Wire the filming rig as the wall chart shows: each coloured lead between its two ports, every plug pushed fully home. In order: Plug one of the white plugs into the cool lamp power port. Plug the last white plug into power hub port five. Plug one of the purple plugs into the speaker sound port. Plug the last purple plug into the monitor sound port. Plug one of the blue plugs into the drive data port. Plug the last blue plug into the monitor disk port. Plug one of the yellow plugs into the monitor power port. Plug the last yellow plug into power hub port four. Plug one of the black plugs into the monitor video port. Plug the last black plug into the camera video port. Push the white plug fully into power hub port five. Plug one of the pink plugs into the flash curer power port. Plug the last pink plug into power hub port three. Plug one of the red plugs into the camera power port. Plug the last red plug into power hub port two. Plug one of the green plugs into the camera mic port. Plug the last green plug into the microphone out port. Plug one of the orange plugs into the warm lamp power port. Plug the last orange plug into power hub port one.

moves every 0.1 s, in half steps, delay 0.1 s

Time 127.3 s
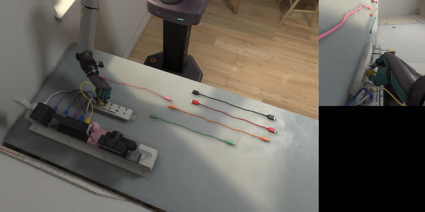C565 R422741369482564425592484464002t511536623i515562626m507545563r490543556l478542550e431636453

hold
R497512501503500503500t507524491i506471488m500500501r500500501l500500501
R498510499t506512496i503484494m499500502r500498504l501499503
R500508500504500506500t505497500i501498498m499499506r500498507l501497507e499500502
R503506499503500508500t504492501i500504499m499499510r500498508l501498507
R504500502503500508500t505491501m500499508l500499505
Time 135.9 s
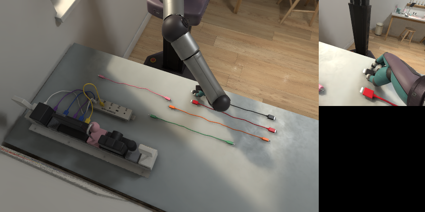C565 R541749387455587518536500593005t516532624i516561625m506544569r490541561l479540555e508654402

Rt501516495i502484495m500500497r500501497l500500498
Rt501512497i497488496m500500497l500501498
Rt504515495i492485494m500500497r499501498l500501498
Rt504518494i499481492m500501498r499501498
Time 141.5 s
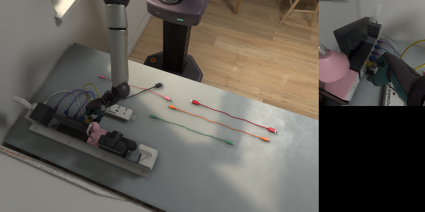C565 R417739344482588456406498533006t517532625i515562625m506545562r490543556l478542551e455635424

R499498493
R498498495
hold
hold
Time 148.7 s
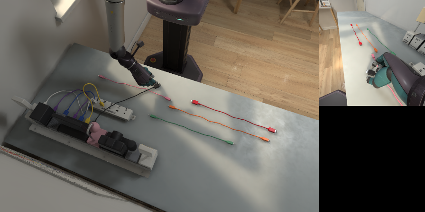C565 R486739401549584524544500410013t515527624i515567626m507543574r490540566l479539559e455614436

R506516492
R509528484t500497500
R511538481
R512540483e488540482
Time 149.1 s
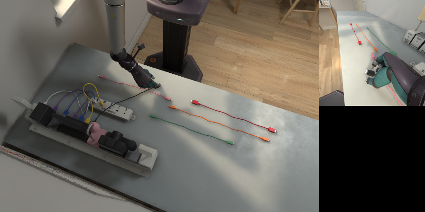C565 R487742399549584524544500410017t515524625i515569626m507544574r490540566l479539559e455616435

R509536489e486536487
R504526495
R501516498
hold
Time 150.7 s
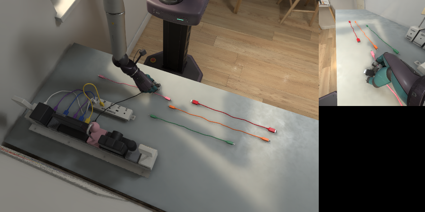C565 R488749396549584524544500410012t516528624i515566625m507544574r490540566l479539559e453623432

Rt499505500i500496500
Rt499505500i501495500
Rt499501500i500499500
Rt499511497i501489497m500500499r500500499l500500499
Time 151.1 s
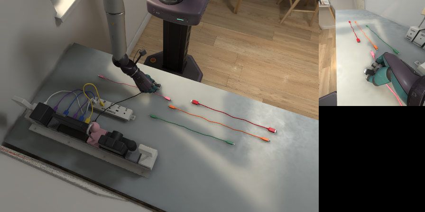C565 R488749396549584524544500410008t517531625i516563626m507544574r490540566l479539559e453623432

Rt500521492i503480492m500500497r500500497l500500498
Rt502529488i505473488l500500497
Rm500500497r500500497
Ri505473488m500500497r500500497l501501497
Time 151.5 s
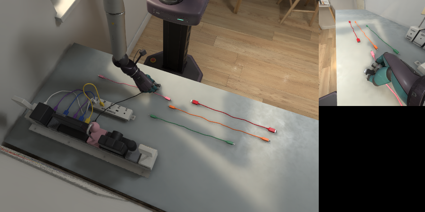C565 R488749396549584524544500410005t517533624i515562625m507544571r490540563l479539557e453623432

Rm500500497r500500497
Rm500500497r500500497l501501498
Rm500500497r500500497l500500498
hold
Rm500500497r500501498l500500498
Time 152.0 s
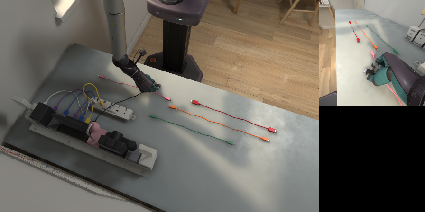C565 R488749396549584524544500410004t517533624i516562625m507544567r491540559l479540553e453623432

R501498503
R501490503
R501476503m500501498r499501499l500501499
R496454498498506499500t501520492i503480492
R488438493494518498500t500512496i501487496m500501498r499501499
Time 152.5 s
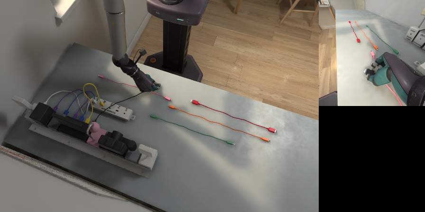C565 R488748396549584524544500410005t517533624i516562625m507544564r490541557l479540552e453622432

R473432482486538496500r500501499l500501499
R463434471480558496500
R453436462476574496500r500501499
R449438456475582498500t501515495i503485495
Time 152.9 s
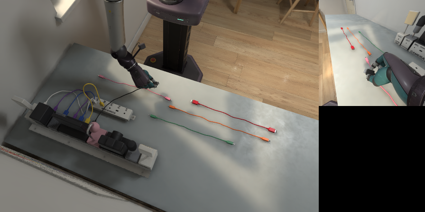C565 R485737393553584509527494404006t516533624i515562625m507545562r490542556l478542551e452614440

R447440455478584499500t501517494i503483494
R450442454481584503500t502521493i504479492
R453442453485584504500t502524491i504476490
R453442453489584506500t502528489i504473488
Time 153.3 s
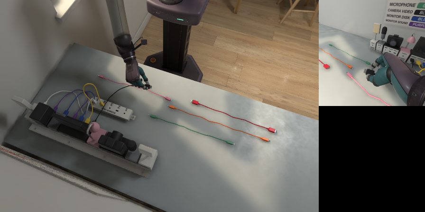C565 R476727383550582473480481404006t516533624i516562625m507545562r490543556l478542550e447609452

R452446449493586506500t503527489
R451452446498586506500i500472487
R453470438501588503500t506527489
R454490430503588499500
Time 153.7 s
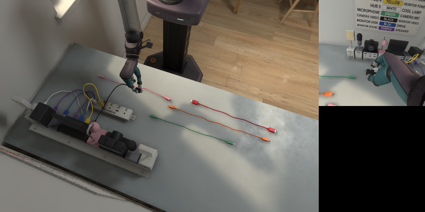C565 R467718374528582449437476426005t514534624i518562626m507545562r490543556l478542550e459601447

R457508423505590493500
R458518416507590490500
R460522415505590483500
R461524413504588480500e551552426
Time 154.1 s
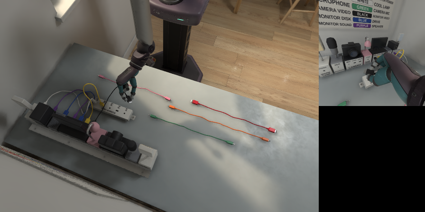C565 R457718361502583444408480466005t516533624i517562625m507545562r490543556l478542550e475601434

R462526416501586477500t506528489i503473488e522566433
R462528416500582476500
R466538428499568478500
R473548441498548484500
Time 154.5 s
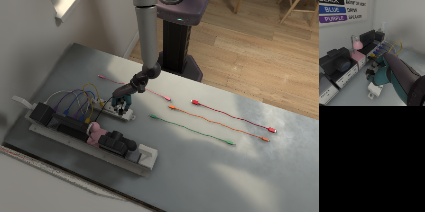C565 R450722347485584448401492515005t518533624i516562625m507545562r490543556l478542550e480611423

R480556456498528490500
R485558465t500527488
R487552475t500526489i504474488
R489546480t499518493i503481493r500501500
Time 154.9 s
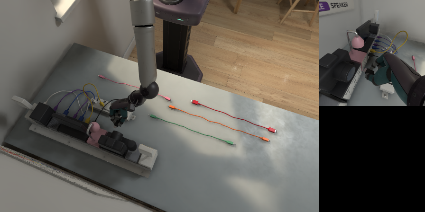C565 R446731337481585451407500536005t520534624i516562625m507545562r490543556l478542550e479624415

R491536485t498511496i501487496
R496526489t498512496
R498514495
R499506497
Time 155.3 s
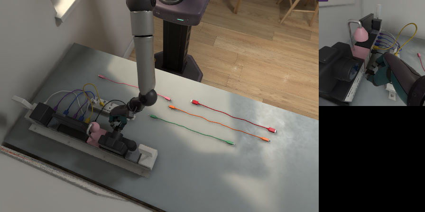C565 R444738334481585451407500537006t519533624i515562625m507545562r490543556l478542550e478632412

hold
hold
hold
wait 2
R498498504
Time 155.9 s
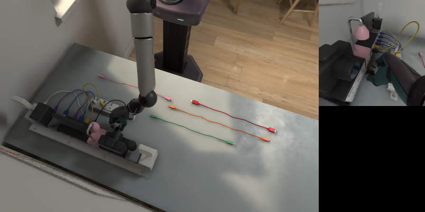C565 R444739334481585451407500537006t518533624i515562625m507545562r490543556l478542550e478633412

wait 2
R498496504504494506500
R497496501507488514500
R498498499508486517500
R497498497507488514500t498513496
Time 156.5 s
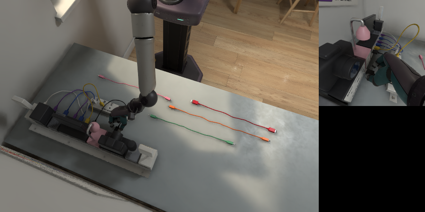C565 R444739334479585452406495533006t518533624i515562625m507545562r490543556l478542550e479633411

R496498494505492509500
R494498493
R495498496499498502500
hold
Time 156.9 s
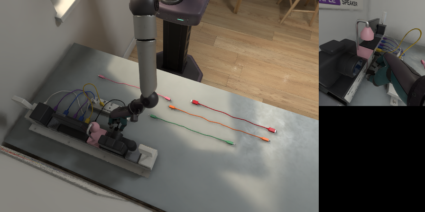C565 R443739333477585454405489528006t516533624i515562625m507545562r490543556l478542550e481634410

R499498502
hold
Rt502512496
hold
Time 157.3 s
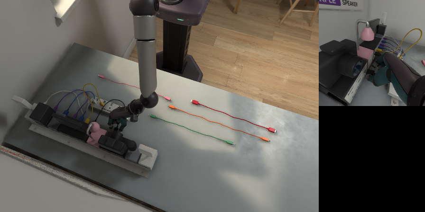C565 R443739332477585453405489528006t515533624i515562625m507545562r490543556l478542550e481634410

R500498500500506500500
R503500497497516501500
R506500492497526501500
R509500489497536503500t502514496i503485495
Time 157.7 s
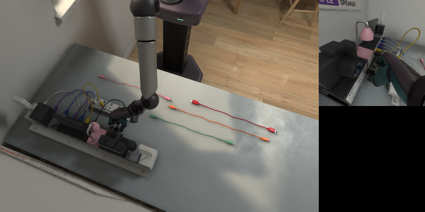C565 R443739332474585454406489533006t516532624i515562625m507545562r490543556l478542550e481635410

R508498486496536500500t502517495i503482494
R506500485496532500500t503519494i504479492
R503500484497524501500t504521492i504476490
R499500482t505522491i505472488
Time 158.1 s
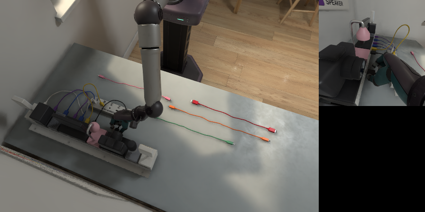C565 R444739331465584459415489551005t514535624i516564626m507545562r490543556l478542550e484642407

R497500481498502499500t507524490i506469486
R494500484498490499500t508522492i506469487
R493500486498486499500i506470487
hold
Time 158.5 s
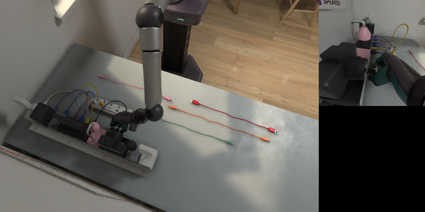C565 R444739329464584459416489553004t514536623i515565626m507545562r490543556l478542550e485646406

hold
R498498490500496500500
hold
hold
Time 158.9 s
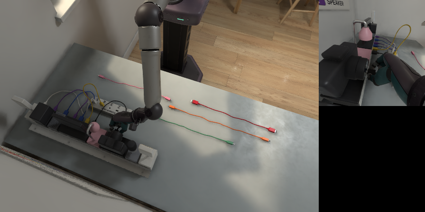C565 R443739329465584459414489550004t514536623i515565626m507545562r490543556l478542550e484645407

hold
R497498492t506517494i504476491
R496498494496496498500t502506498i501492498
R494498498497494497500t500499500i500501500
R493498501498492495500t500496500i500503500
